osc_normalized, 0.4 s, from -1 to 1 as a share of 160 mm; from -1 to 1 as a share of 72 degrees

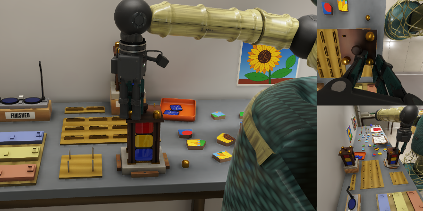R 524 260 976, -1 0 -100, -94 33 1, 25. Base. Camera -481 383 1426, 90 -17 -40, -17 -98 3

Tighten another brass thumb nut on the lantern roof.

[0.005, -0.006, -0.002, 0.000, 0.000, 0.002, 0.86, 0.000, 0.000, 0.000]
